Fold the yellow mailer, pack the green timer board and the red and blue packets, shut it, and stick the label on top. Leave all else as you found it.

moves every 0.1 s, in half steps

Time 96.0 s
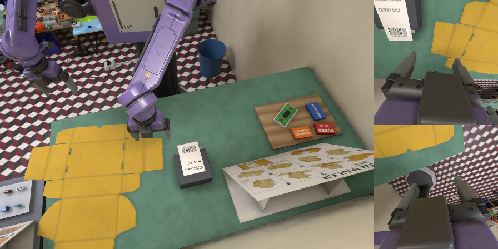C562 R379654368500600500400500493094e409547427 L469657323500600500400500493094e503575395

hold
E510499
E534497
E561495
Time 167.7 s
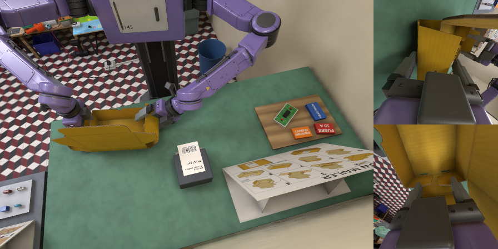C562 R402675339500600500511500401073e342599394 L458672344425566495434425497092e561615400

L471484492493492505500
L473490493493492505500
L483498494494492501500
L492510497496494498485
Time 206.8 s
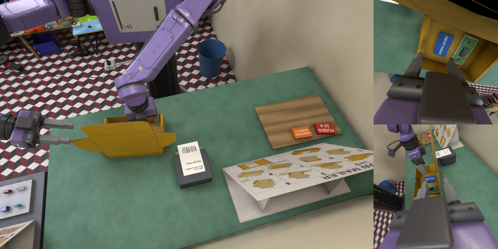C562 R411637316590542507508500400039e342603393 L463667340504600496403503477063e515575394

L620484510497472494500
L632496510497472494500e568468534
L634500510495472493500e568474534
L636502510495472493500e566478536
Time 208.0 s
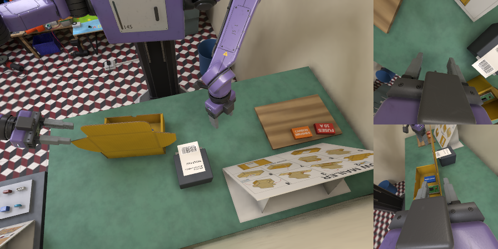C562 R412637316590542507508500400039e342603393 L533666344518598492428508431063e546565414

L635502502495474491500e537508525
L634502504495472491500e536510520
L635502502495472493500e534512518
L635500502495472493500e532514516
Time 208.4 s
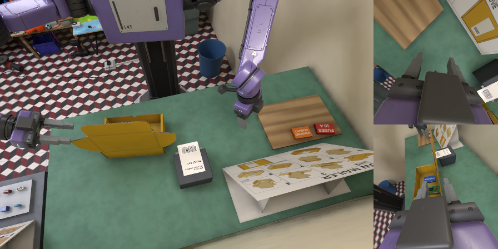C562 R412637316590542507508500400039e342603393 L557666344524597492441508420063e553566418

L635502502495472493500e531518512
L635502502493472491500e531520510
L632502504493474491500e530524506
L633500502493474491500e528528501
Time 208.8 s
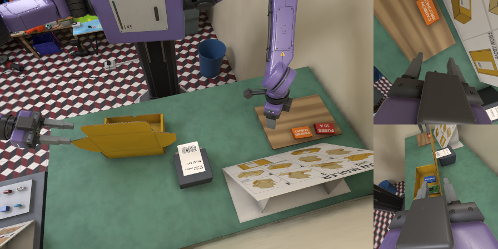C562 R412637316590542507508500400039e342603393 L581666344529596493456507411063e559570420

L633500502495474493503e527532497
L635500502495472493500e527538493
L635502502495472493500e526542489
L634502504495472491500e524548485
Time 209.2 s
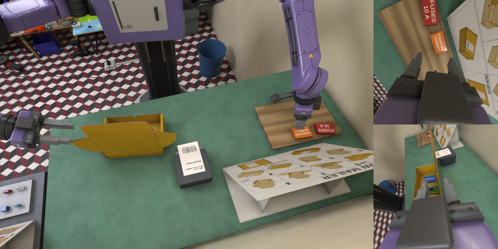C562 R412637316590542507508500400039e342603393 L602667345533594495470506405066e564577419

L633502502493474491500e523554481
L629504502493474491500e519562474
L621510501493474491500e516570468
L595534501493474493500
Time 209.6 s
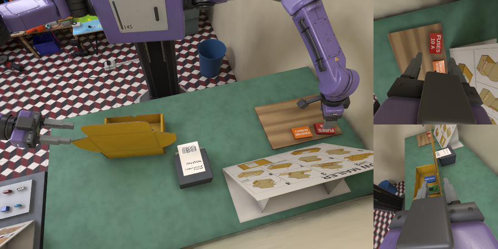C562 R412637316590542507508500400039e342603393 L628667345538593498488503401066e568588414

L566552502495476493500
L536550500495482495500
L516530498
hold
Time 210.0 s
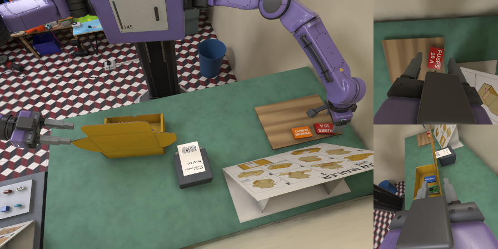C562 R412637316590542507508500400039e342603393 L637675346540592501500500400066e568598410

hold
L498500498500500498500
hold
hold
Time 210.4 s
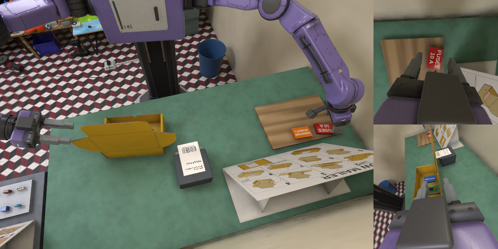C562 R412637316590542507508500400039e342603393 L637676345541591500501500400066e568598409

L500500500
hold
L500504500
L500532498500502500500
L498560496500504500500
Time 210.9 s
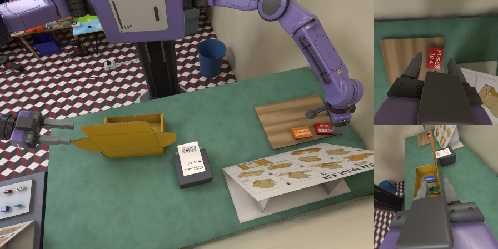C562 R412637316590542507508500400039e342603393 L637676345541591500500500400066e568599409

L498568496
L498554496
L500530498
L500512500500500500495
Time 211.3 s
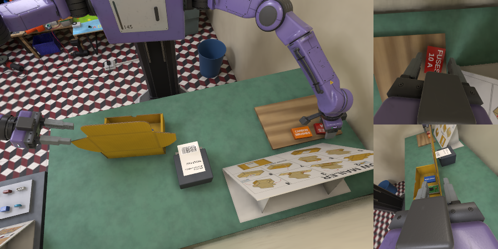C562 R412637316590542507508500400039e342603393 L637687345541591500499501400066e567605406

L500504500
L500502500500500502495
L500502500
L500500500500500500495
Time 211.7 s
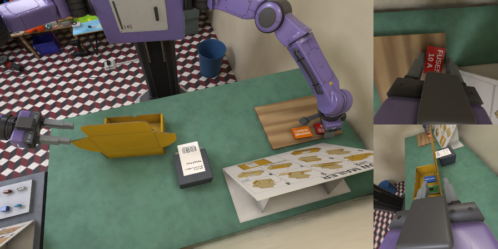C562 R412637316590542507508500400039e342603393 L637688344540592500499500400056e567607406

L500500502
L500500500500500500495
L500500500
L500500500500500500495
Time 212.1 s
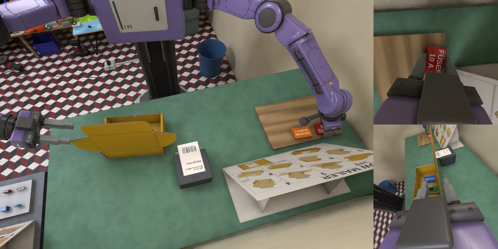C562 R412637316590542507508500400039e342603393 L637688344540592500499500400046e567607406

hold
hold
L500500500500500500495
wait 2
L490456501500506500500
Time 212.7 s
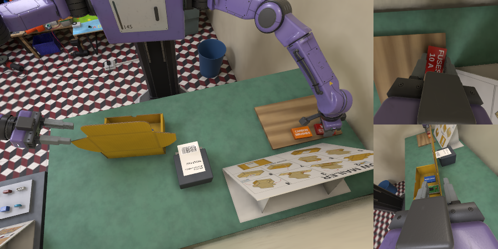C562 R412637316590542507508500400039e342603393 L637688344540591500499500400044e567607406

L478414501500510500500
L458388501498518500500e506392549
L439392503500522500500e501396557
L419418502500526500500
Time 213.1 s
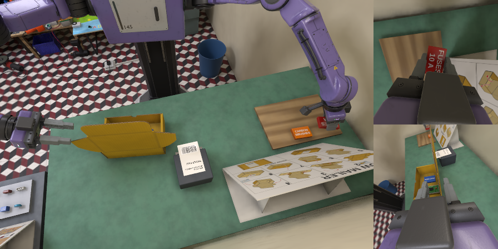C562 R412637316590542507508500400039e342603393 L631672344541591495489499401044e568590413

L403444500502528500500
L387472500502530500500
L377488501502528502500e474438529
L369498500502528502500e473446523
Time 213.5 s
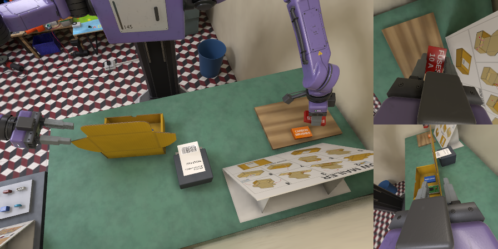C562 R412637316590542507508500400039e342603393 L612665344539591488472500404044e564576421

L367500500502528502500e470452516
L367502500500530500500e465456510
L369502500500530500500e463460508
L367502500500530502500e461464503
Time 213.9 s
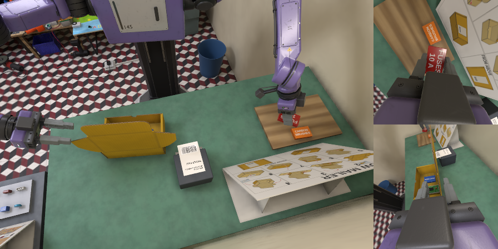C562 R412637316590542507508500400039e342603393 L589665344537591481455500411044e558567423

L367500498502528502500e462468499
L369502498502528502500e460472495
L369502498500528500500e459474493
L369502500500530500500
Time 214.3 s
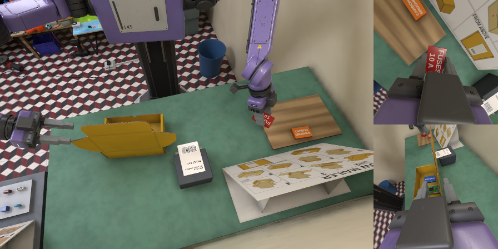C562 R412637316590542507508500400039e342603393 L565665344533591475440500420044e550562422

L367502500500530502500
L369500500502530502500e455482487
L369502500502528502500e456486485
L371502498500528500500e456490483
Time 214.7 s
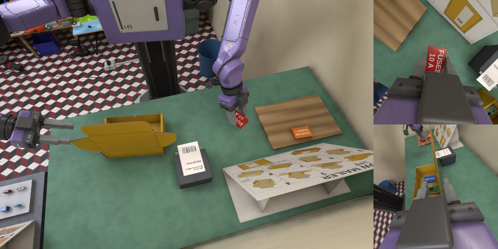C562 R412637316590542507508500400039e342603393 L541665344528591470426500432044e542558420

L369502498500528500500
L369500498500530500500
L369500498500530502500e452496478
L370500496500530502500e457502477
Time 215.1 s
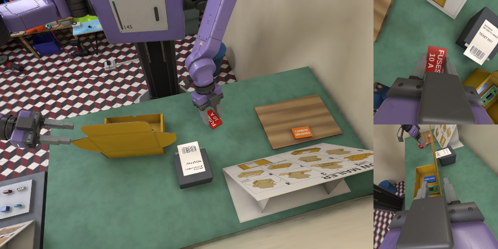C562 R412637316590542507508500400039e342603393 L518665343522591466415501447044e532556416

L370500492500530502500e455506474
L370500488500528502500e453510472
L371498484500528502500e451512470
L371498482500530502500e454516468
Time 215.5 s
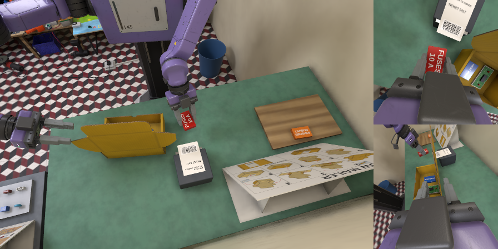C562 R412637316590542507508500400039e342603393 L495665342516591462407500462044e523558411

L371496482500530502500e452520468
L371496482500530502500e452524468
L373500481500528500500e450530466
L378514473500528500500e449540459
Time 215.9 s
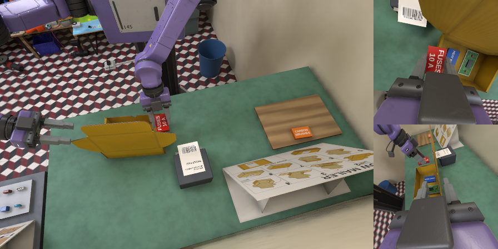C562 R412637316590542507508500400039e342603393 L471665338509591460402501480044e514562405

L389526468500528502500e451548456
L426522475500520502500e466538468
L465512486e484518484
Le497506496
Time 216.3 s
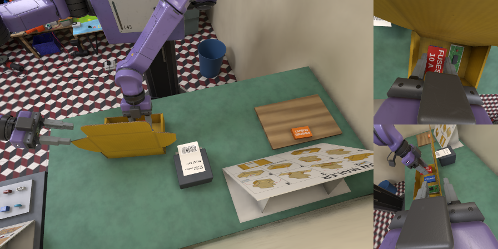C562 R411637316590542507508500400039e342603393 L456669334503592460400500493044e507568399

hold
hold
hold
hold
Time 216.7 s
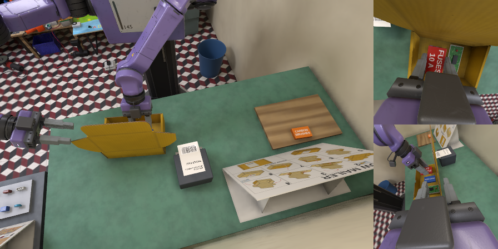C562 R412637316590542507508500400039e342603393 L456669334503592460400500493044e507569399

hold
L502498498
hold
hold
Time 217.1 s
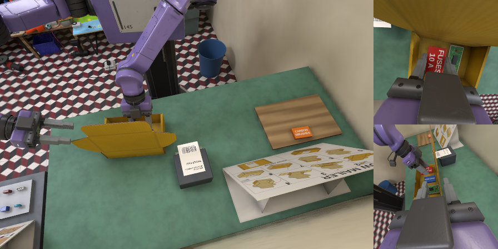C562 R412637316590542507508500400039e342603393 L457669334503592460400500493044e507569399

L500500500
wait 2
L500532500
L500564500
L500586500498500500500e466536478
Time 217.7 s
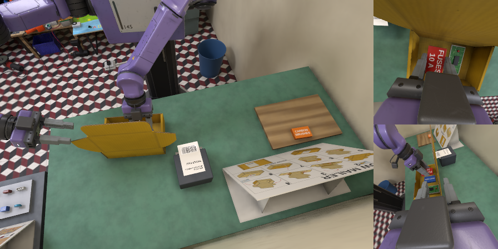C562 R412637316590542507508500400039e342603393 L457674334503592460400500492044e505571398

L500582500
L500562502
L500540502
L500520502
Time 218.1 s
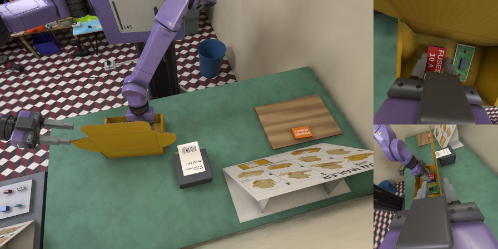C562 R412637316590542507508500400039e342603393 L457686334503591459400500493044e500576395

L500508502500502500515
hold
hold
hold
hold
